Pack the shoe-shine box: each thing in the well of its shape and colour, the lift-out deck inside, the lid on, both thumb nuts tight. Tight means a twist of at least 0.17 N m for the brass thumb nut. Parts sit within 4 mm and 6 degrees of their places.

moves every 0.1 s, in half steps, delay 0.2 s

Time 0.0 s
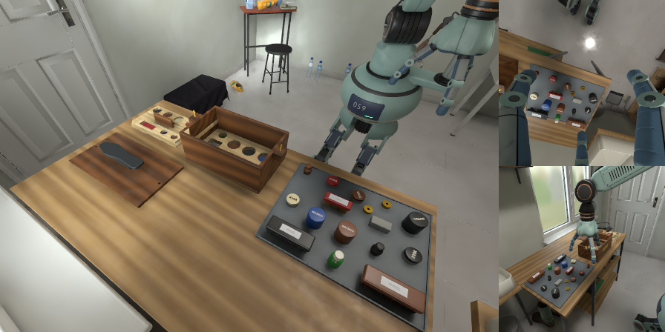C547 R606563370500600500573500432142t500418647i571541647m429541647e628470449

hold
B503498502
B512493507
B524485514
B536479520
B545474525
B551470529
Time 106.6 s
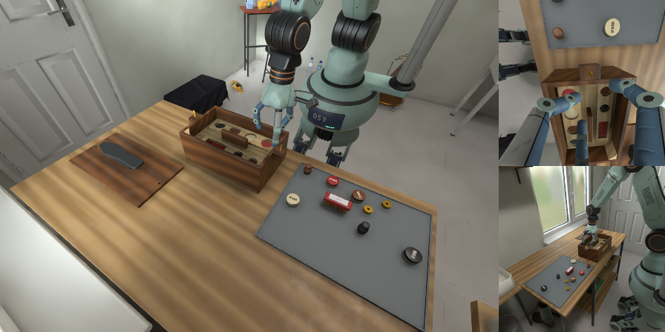C547 R523600377498600494407496464060t500490647i547527647m456525647e564475426

R569508466498538494500
R569508466498538494500
R569508463498538494500
R567508465498538494500
R569510466498538494500
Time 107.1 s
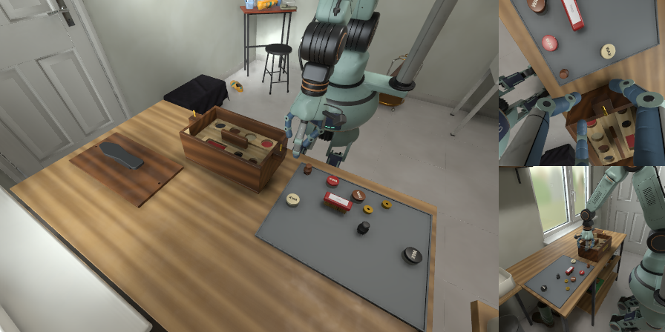C547 R542602367499600493400499499060t500490647i547527647m456525647e569475422

R569510466498538494500
R570508465498538494500
R567508465499536496500
R567508465499538493500
R569510463499538493500
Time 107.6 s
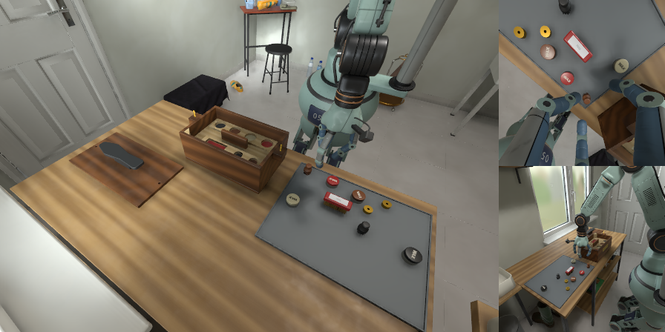C547 R560605357501600492406504534060t500490647i547527647m456525647e575476417

R569512466499538493500
R566518466499536496500
R559538470499532496500
R548558476499526496500
R528556486499516496500
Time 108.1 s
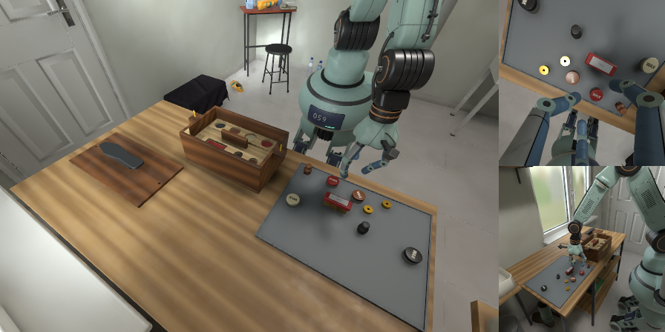C547 R578610348502600491423508563060t500490647i547527647m456525647e580480409

R510544496
R503524500
R500510500
hold
hold
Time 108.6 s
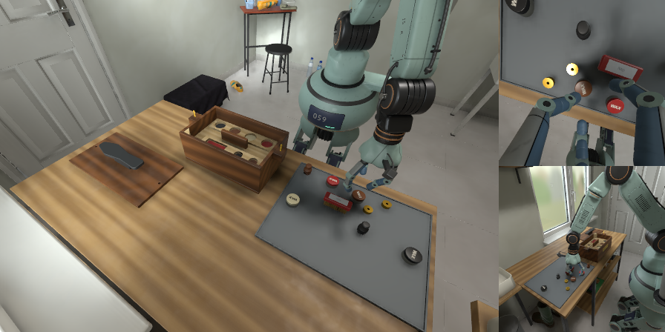C547 R582620346504599490428509568060t500490647i547527647m456525647e581486401

hold
R501516502t500479499i482489499m515491500
R501534502498502501500
R501548502t500481500i485491500
R500550500t500492500
R500542500
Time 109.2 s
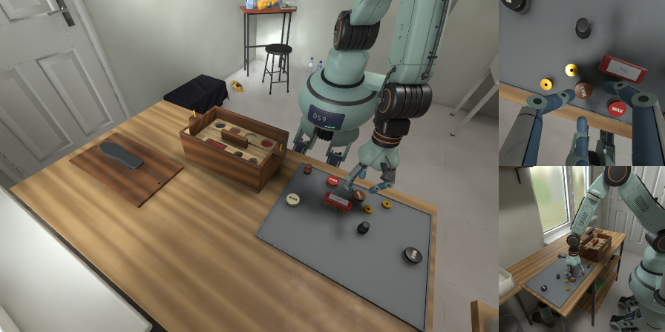C547 R582625346503599490428509569052t500472646i532519646m468518647e581489397

R500530500
R500516500
hold
hold
R500500500
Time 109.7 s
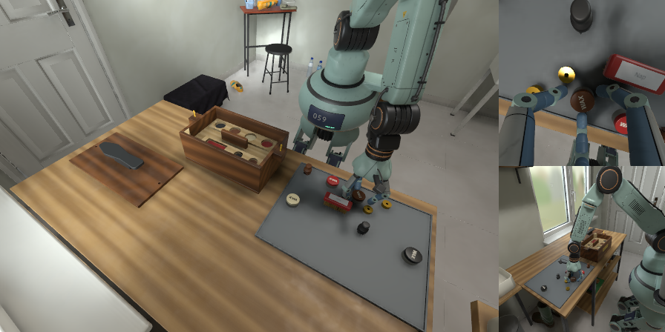C547 R582633346503599489428509569050t500467647i529517647m471517647e580494393

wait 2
Rt500511500i495497500m509495500
hold
Rt500505500i495497500m505497500
Rt500503500i495497500m504498500
Rt500502499i498499499m502499499
Rt500506498i493497497m507496497
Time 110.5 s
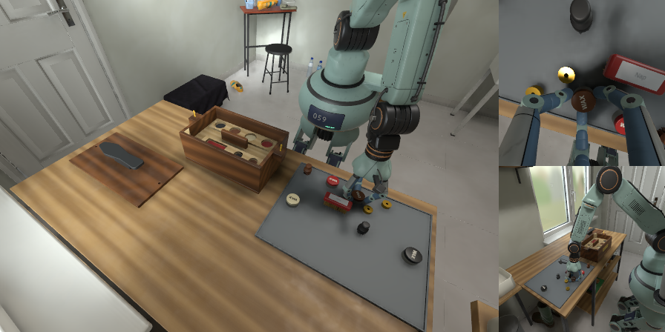C547 R582633346503599489428509569036t500475647i524514647m478513647e580494393

Rt500509497i489494495m511493495
Rt500510496i487492494m513492494
Rt500507497i491495496m509495496
Ri491495497
Rt500506498
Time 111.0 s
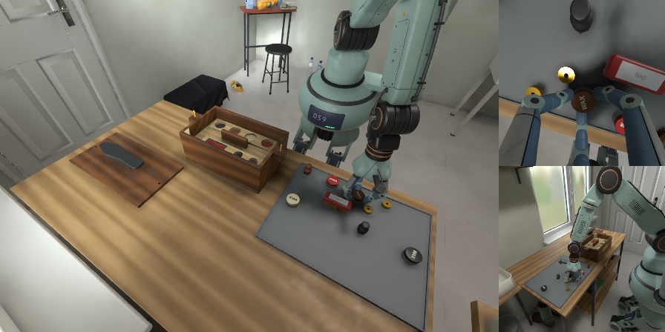C547 R582633346503599489428509569033t500478646i523513646m479512646e580494393

hold
hold
R500478500
R498452501
R495426504501502502500
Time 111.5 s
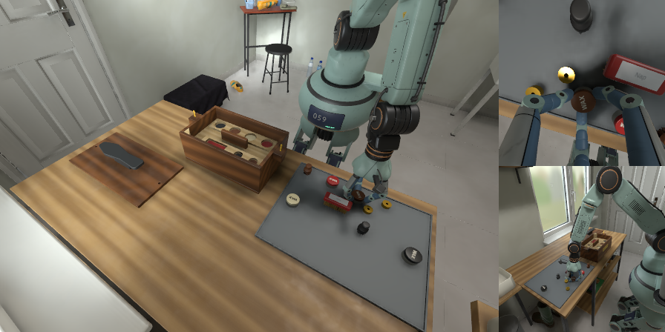C547 R582631346503599489428509569033t500477646i523513646m479512646e580492394

R488410508503506500500
R469410519502514499500t500507497m510496496
R448424532502520499500t500508497i489495496m511495496
R429446544503528500500t500509496i488494495m513494495
R419466550503534500500i487493495
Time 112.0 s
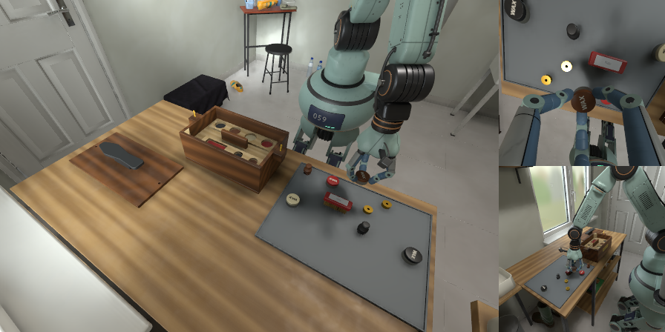C547 R576610351502599490435509575033t500478646i523513646m479512646e579479410

R414480554503536500500
R414486554503536500500
R411486554503536500500
R413488555504536502500
R413488555503536503500
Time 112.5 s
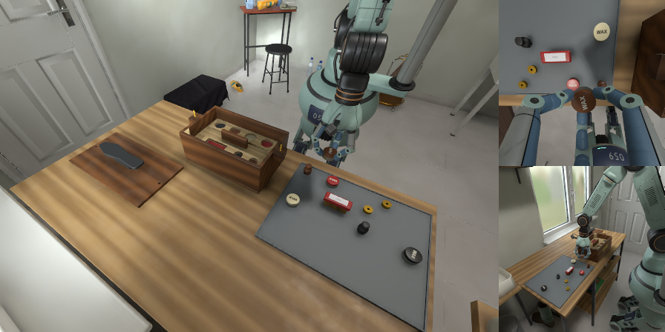C547 R553603365500600491463509592032t500478646i523513646m479513646e573474422

R414488554501536502500
R413486555501538502500
R413488555503538503500i486494494m513493494
R411488554503536503500
R411488554501536502500
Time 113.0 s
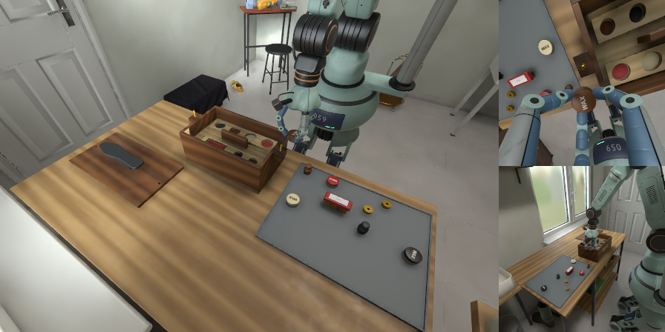C547 R530600380497600492497507600032t500478646i523513646m479513646e568472429

R410486555500536503500
R413488555500536503500
R414488554501536502500
R411492554501538502500
R417510551500534503500
